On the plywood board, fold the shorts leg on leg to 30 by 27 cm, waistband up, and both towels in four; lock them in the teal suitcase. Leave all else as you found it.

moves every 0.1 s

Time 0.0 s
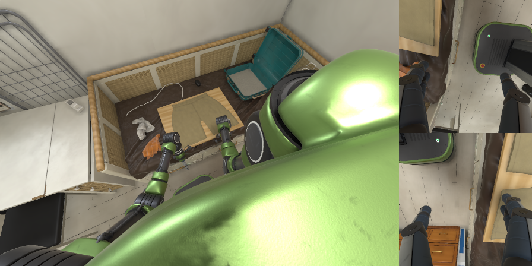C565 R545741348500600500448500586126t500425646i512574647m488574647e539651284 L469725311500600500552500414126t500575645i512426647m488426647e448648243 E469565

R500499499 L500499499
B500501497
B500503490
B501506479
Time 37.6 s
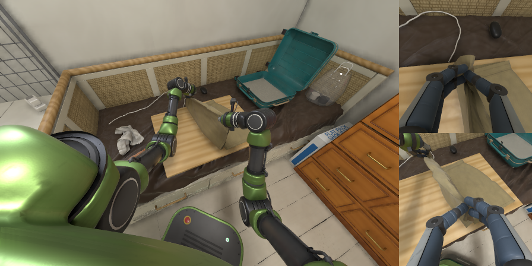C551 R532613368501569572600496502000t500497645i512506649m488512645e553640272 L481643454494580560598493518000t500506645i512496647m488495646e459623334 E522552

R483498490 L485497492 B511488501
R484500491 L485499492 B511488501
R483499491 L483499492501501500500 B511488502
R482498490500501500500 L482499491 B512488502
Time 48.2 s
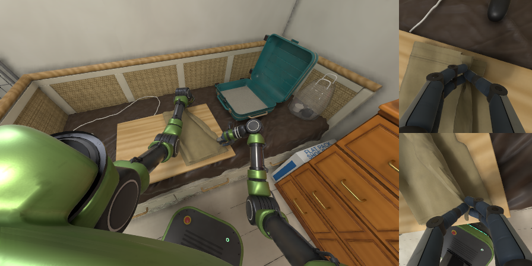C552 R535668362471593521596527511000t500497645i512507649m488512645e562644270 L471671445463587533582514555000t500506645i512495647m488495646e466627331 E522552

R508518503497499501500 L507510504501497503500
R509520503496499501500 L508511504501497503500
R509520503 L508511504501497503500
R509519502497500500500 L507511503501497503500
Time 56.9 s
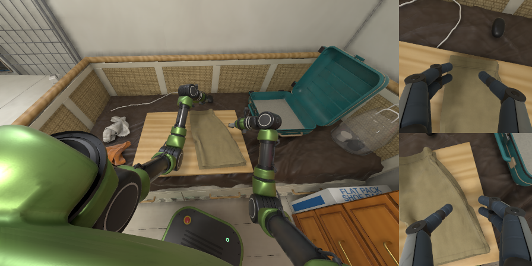C553 R555649374504584554600500492047t500467646i512532647m488531647e561646268 L495652428491584553599500516048t500533645i512468646m488468646e465639318 E522552

R508500493500502500500 L512499498500502500500 B502498509
R509499492500503500500 L514498497501503500500 B503498510
R510499490500503500500 L516498496501503500500 B503498511
R512499489500503500500 L518498496500503500500 B504497513
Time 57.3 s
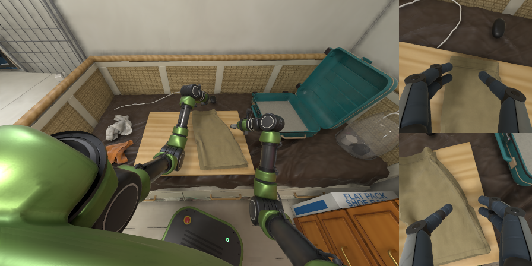C553 R558649372506584554599500489047t500467646i512532647m488531647e562647266 L500651427492584554599500513048t500533645i512468646m488468646e467639318 E522552

R513499488500503500500 L520499495500504499500 B504497514
R515499488500504500500 L522499495500504500500 B504497515
R515499487500504500500 L523499494500504500500 B504497516
R515499486500504500500 L524499494500504500500 B504497517
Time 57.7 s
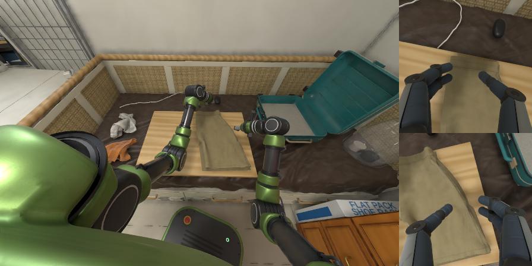C553 R562649368508584554599500485047t500467646i512532647m488531647e563649263 L506651426495584554600500509048t500533645i512468646m488468646e469638318 E522552

R516499485500505500500 L525499493500505500500 B505497517
R516500484500505500500 L526500493500505500500 B505496518
R516500483500505500500 L527499492500505500500 B505496518
R516500483500505500500 L527499491500505500500 B504496519
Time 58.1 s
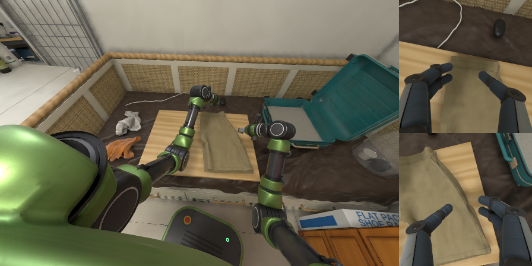C552 R573649367510584554598501480047t500467646i512532647m488531647e569651263 L520652427497584554600501504048t500533645i512468646m488468646e478638321 E522552

R517499483500505500500 L526498491500505500500 B505496518
R515499483500505499500 L526499491500505499500 B505496518
R516499483500504499500 L526499491500504499500 B505497517
R515500483500504500500 L525500491500504500500 B504497517
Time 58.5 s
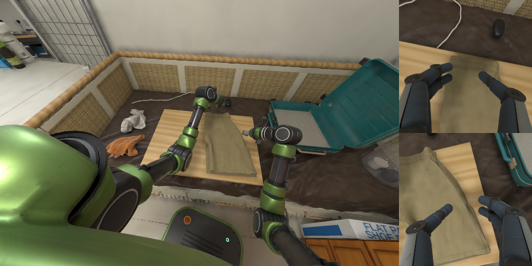C551 R574645367513584553597500475047t500467646i512532647m488531647e566648265 L524648430500584554600500499048t500533645i512468646m488468646e477633326 E522552

R513499484500504500500 L523499491500504500500 B504497517
R512499485500504500500 L521499491500504500500 B504497516
R512499486500504500500 L521499491500504500500 B504497514
R511500486500504500500 L519499492500504500500 B504497513
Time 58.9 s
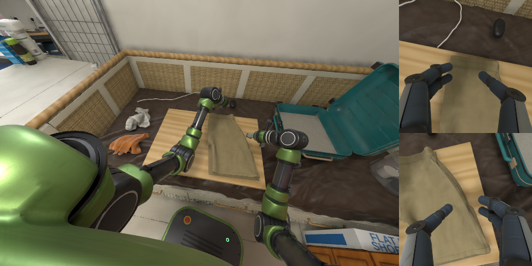C551 R578645363515584552596500471047t500467646i512532647m488531647e567650262 L532648428503584554600500495048t500533645i512468646m488468646e480633325 E522552

R510499487500504500500 L517499492500504500500 B503497512
R508499489 L515499493 B503498510
R507499490500503500500 L512499494500502500500 B502499509
R505499492 L510499495500502500500 B502499507
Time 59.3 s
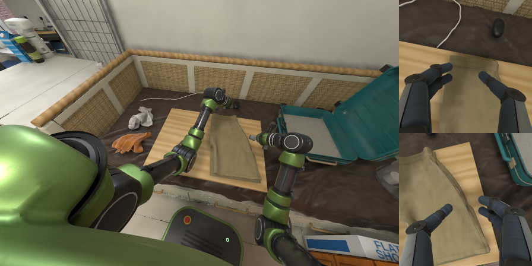C551 R581645359517584552595500468047t500467646i512532647m488531647e567651259 L536648426504584554600500492048t500533645i512468646m488468646e481633325 E522552

R504500494 L507499496 B501499506
R503499495 L506499496
B501499502
L502499498
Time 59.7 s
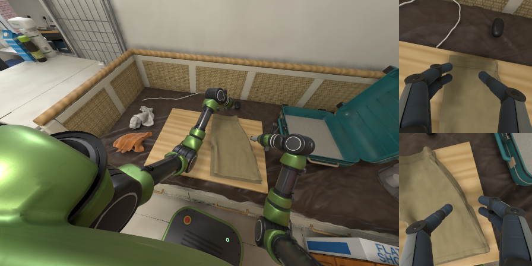C552 R581646351519584551594500465047t500467646i512532647m488531647e564652252 L539649420506584553599500488048t500533645i512468646m488468646e481633321 E522552

R501499498500501500500
L502499499501501500500 B500500501
R501499497 L502499498 B500500502
R502499496 L503499497 B501500503
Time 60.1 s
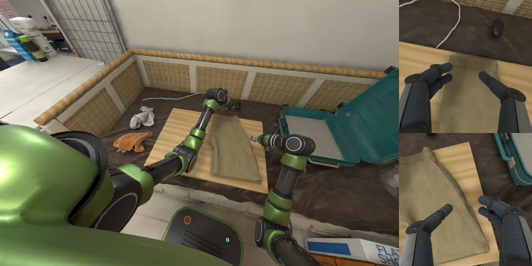C552 R582646351519584551593500464047t500467646i512532647m488531647e564652252 L539649419506584554599500488048t500533645i512468646m488468646e481633320 E522552

R503500496500501500500 L504500497500501500500 B501499504
R503500495 L505499497 B501499505
R503500495 L506499497500501500500 B501499505
R503499494500502499500 L507498496500502499500 B502499505
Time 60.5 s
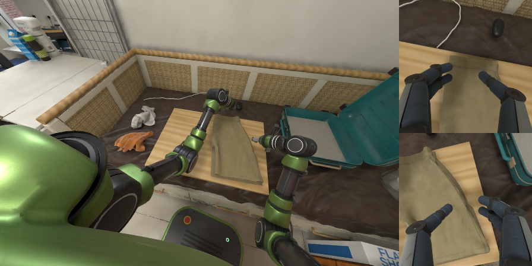C552 R583646350519584551593501464047t500467646i512532647m488531647e564653251 L541649419507584554599501487048t500533645i512468646m488468646e481633320 E522552

R504499493 L508499496 B502499506
R504500493500502500500 L509500495500502500500 B502498507
R505499492500502500500 L510500494500502500500 B502498508
R505499491 L510499494 B502498508
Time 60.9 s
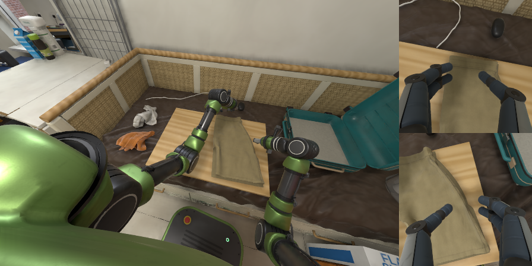C552 R584646348521584550592500462047t500467646i512532647m488531647e564653249 L544649417508584554599500485048t500533645i512468646m488468646e483633320 E522552

R506499491500502500500 L511499494500502500500 B502499508
R505499491500502500500 L510499494500502500500 B502499508
R505499491500503500500 L511499494500502500500 B502498509
R505499490 L511499493500502500500 B503498510
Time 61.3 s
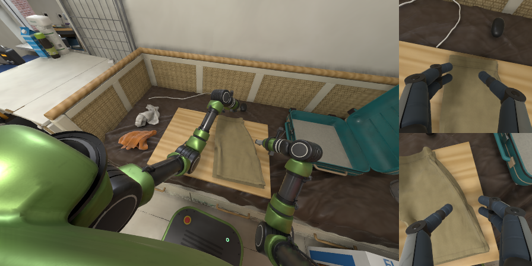C552 R584644343522584550592500460047t500467646i512532647m488531647e563652246 L546647414509584553599500483048t500533645i512468646m488468646e482631318 E522552

R499500501500500500500 L499499500500500500500 B500500499
R497500504
L492500504
hold
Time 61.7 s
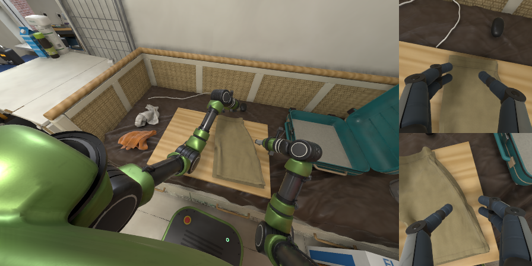C552 R586646345522584550591500459047t500467646i512532647m488531647e564653248 L547649416509584553598500483048t500533645i512468646m488468646e484633320 E522552

hold
hold
hold
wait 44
R499499500 L499499500
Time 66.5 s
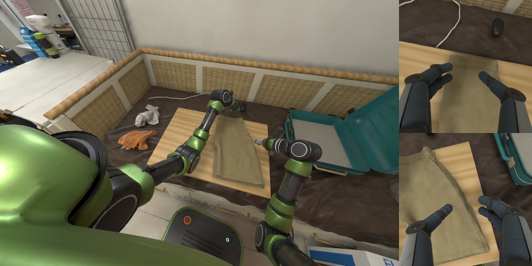C552 R584645344522584550592500460047t500467646i512532647m488531647e563652246 L545647414509584553599500483048t500533645i512468646m488468646e482631318 E522552

R498499501 L497499501 B500501498
R497499502500499500500 L496499502500499500500 B500501497
R497500503 L494499502 B500501496
R497500503 L495499501 B500500500
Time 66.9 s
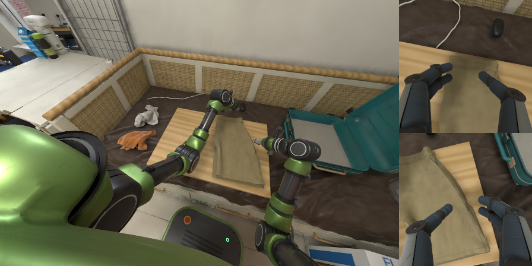C552 R585646346522584550592500460047t500467646i512532647m488531647e564653248 L546649416509584553599500483048t500533645i512468646m488468646e484633320 E522552

hold
hold
B500500499
hold
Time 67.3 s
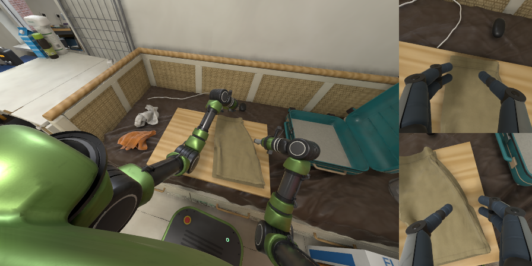C552 R585647347521584550592500460047t500467646i512532647m488531647e564653249 L546649417509584553599500484048t500533645i512468646m488468646e483633320 E522552

hold
E493499
E471496
E439492
E410488
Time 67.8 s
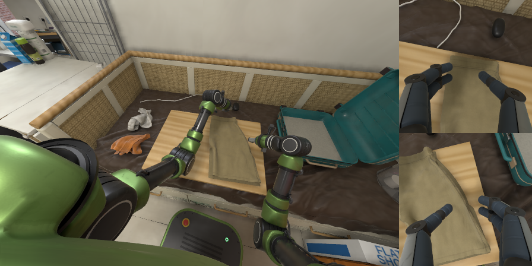C551 R577645349518584551594500466047t500467646i512532647m488531647e562652251 L533647417505584554599500489048t500533645i512468646m488468646e477631317 E517551

E398487
E408488
E438492
hold
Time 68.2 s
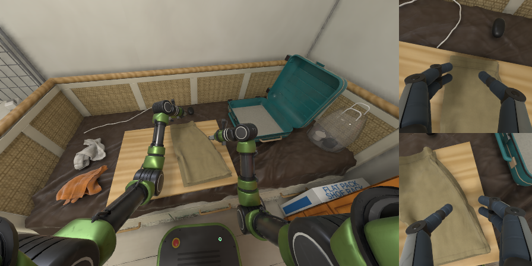C548 R530647372497584554600500504047t500467646i512532647m488531647e554654274 L464649417484584552596500528048t500533645i512468646m488468646e450633303 E495548

hold
hold
hold
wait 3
B501500501
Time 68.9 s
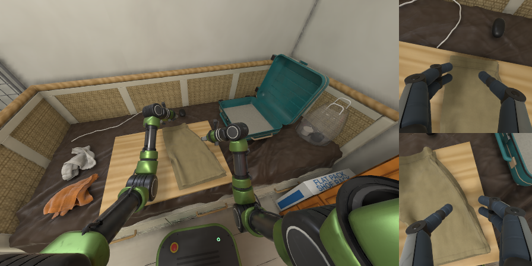C548 R518651374493584554599500512047t500467646i512532647m488531647e550657279 L449653414481584550593500536048t500533645i512468646m488468646e444637299 E492548

B502499504
B500500500
hold
hold
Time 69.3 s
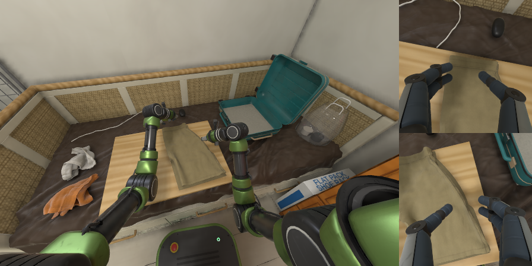C548 R513651375493584554599500512047t500467646i512532647m488531647e545658280 L444654415480584550593500536048t500533645i512468646m488468646e439638300 E492548

hold
hold
hold
hold
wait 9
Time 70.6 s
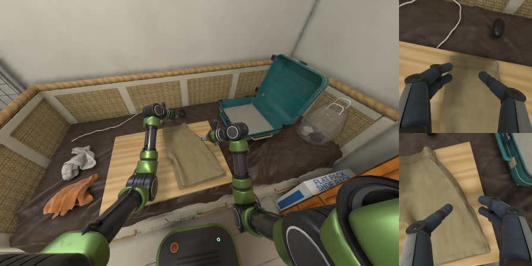C548 R513651375493584554599500512047t500467646i512532647m488531647e545658280 L444654415480584550593500536048t500533645i512468646m488468646e439638300 E492548

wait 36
B500500499
B499501496
B497502492
B496503491
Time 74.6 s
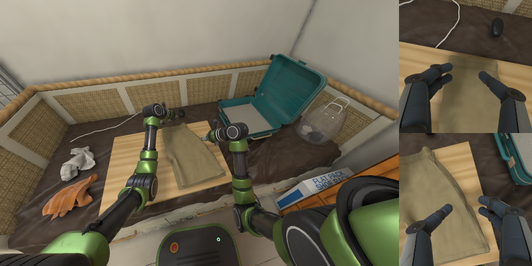C548 R520647373494584554599500511047t500467646i512532647m488531647e551654277 L451650414481584550594500535048t500533645i512468646m488468646e445633299 E492548

B497502493
R500501499 L500501499 B501499503
R500508500e500508501 L500508500e500507501
R500518501e500517501 L500518501e500516501
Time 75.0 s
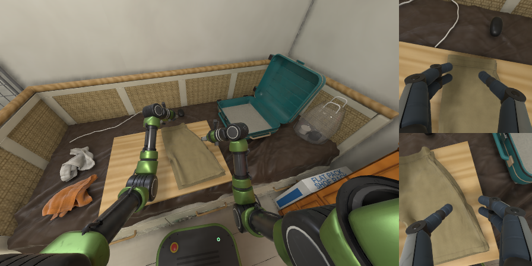C548 R518651374493584554599500512047t500467646i512532647m488531647e550658279 L449654415480584550593500536048t500533645i512468646m488468646e444637300 E492548

R500526499e500525500 L500526499e500525500
R500529498e500528499 L500528498e500528500
R500529499e500528499 L500529499e500528500
R500525500e500527502 L500525500e500526502
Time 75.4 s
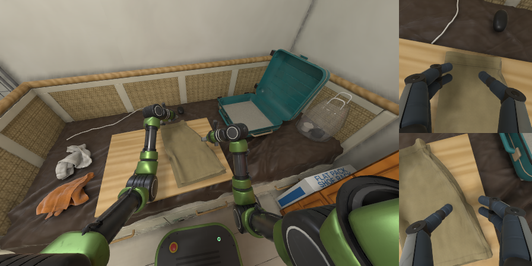C548 R518652372494584554599500511047t500467646i512532647m488531647e549658276 L449654413481584550594500535048t500533645i512468646m488468646e443638298 E492548

R500516500e499520504 L500516500e500519502
hold
hold
hold
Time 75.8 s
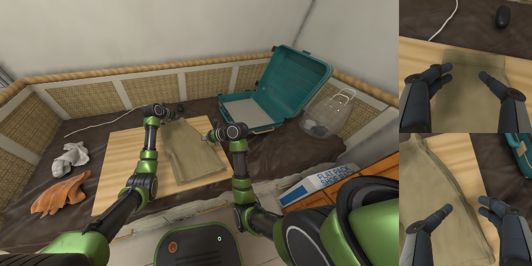C548 R517647371493584554599500513047t500467646i512532647m488531647e549654277 L448649411480584550593500536048t500533645i512468646m488468646e444633296 E492548

hold
L500500499
hold
R498500502 L499500499
R492501508 L498500500499500499500
R486502517499500500500 L496501501
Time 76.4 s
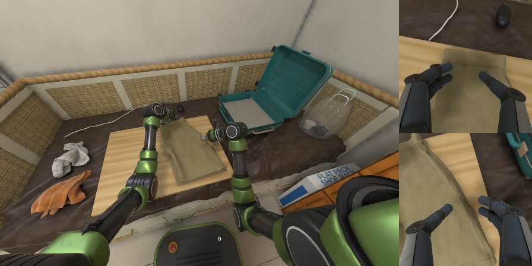C548 R516647373493584554599500513047t500467646i512532647m488531647e549654277 L447650411480584550593500536048t500533645i512468646m488468646e443633296 E492548

R480503524 L495501502498500498500
R476504529498501500500 L494502503497501498500
R473504532 L493502503497501498500
R470505535498501501500 L492502504497501498500
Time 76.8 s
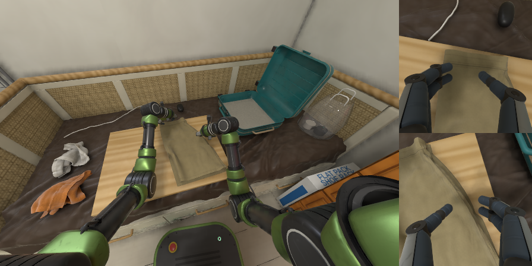C548 R510649381493585552599500512047t500467646i512532647m488531647e546651285 L446650412482586548593499536048t500533645i512468646m488468646e442632298 E492548

R468505538 L491503504496501498500
R467506540498501501500 L491503504496501497500
R465506542 L491503504496501497500
R465506543498501501500 L490503504496501497500
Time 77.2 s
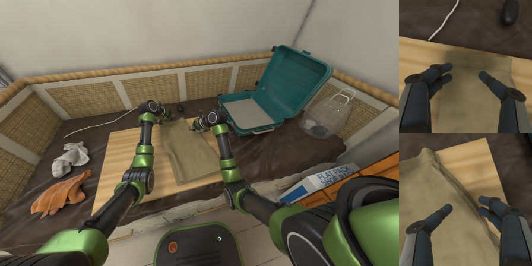C548 R497651395493586550599501511047t500467646i512532647m488531647e541645295 L443652414486589544594498535048t500533645i512468646m488468646e440629300 E492548

R464506543 L490503504496501497500
R464505544498501501500 L490503505496500497500
R464505543 L491504504496500498500
R465505542498501500500 L491503504496501498500
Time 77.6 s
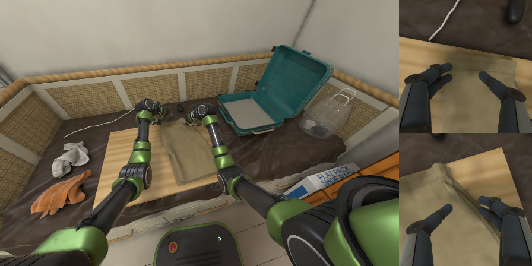C548 R486653409493588548599502510047t500467646i512532647m488531647e535636306 L440653415489591540594497535048t500533645i512468646m488468646e438626303 E492548

R467505540499501500500 L492503504496501498500
R469505537499501501500 L492503504496501498500
R472504534499501501500 L492502504497500498500
R475504531499501501500 L493502503497500498500
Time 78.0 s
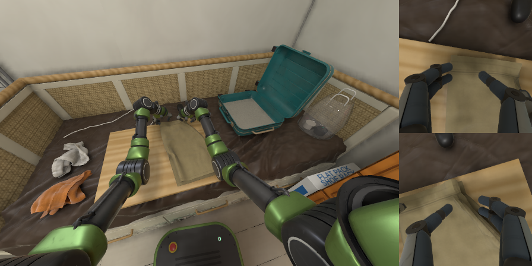C548 R477655420494589546600502509047t500467646i512532647m488531647e528624316 L437655416491593536594496534048t500533645i512468646m488468646e436622306 E492548

R477503528 L494501503498500498500
R482502523 L495501502498501498500
R489501514
R495500506500500500500
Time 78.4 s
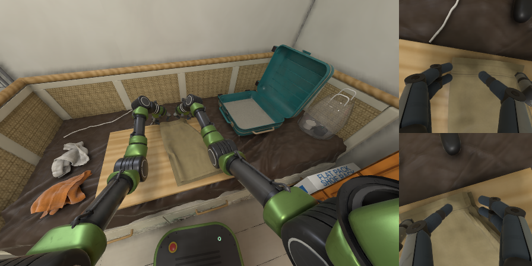C548 R470656428494589545600503508047t500467646i512532647m488531647e524613323 L436655417493594534594495533048t500533645i512468646m488468646e435619308 E492548

hold
hold
hold
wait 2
R501503500 L500504500499500500500
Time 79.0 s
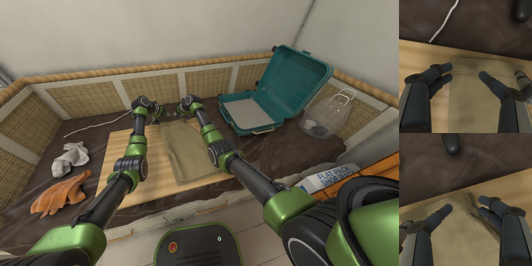C548 R470656428494589545600503508047t500467646i512532647m488531647e523612324 L435655417493594534594495533048t500533645i512468646m488468646e434619308 E492548

R501508500 L498509500498500500500
R500513502499500499500 L497515501497501499500
R500516502499499499500 L496518501496501499500
R499518503499499498500 L495520501496502499500
